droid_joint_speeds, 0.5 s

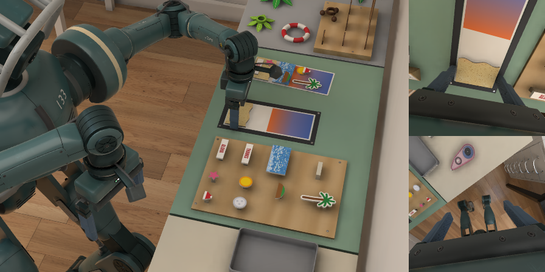R joints 138 24 -105 88 -47 98 -119, 407 -87 259, 0 0 -100, 0 -100 0, 110. L joints -21 73 36 121 -97 110 -136, 305 445 9, -1 0 -100, 38 -92 0, 88. Torso joints 251. Base. Camera 972 -547 1234, -41 53 -74, 80 60 -2

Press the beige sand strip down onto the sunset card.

[0.00, 0.00, 0.00, 0.01, 0.00, -0.01, 0.00, 0.00, -0.03, 0.04, 0.04, -0.01, 0.04, -0.01, 0.02, 0.20, 0.003, 0.000, 0.000, 0.000]
